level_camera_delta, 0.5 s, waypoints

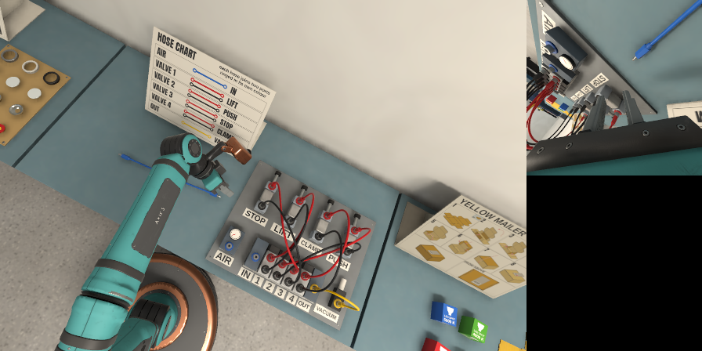R 28 863 228, 57 79 -23, -39 51 77, 30. Base. Camera 961, 16 94 31, 99 -17 0

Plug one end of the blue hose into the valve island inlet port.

R458520505560579472500 B501499500
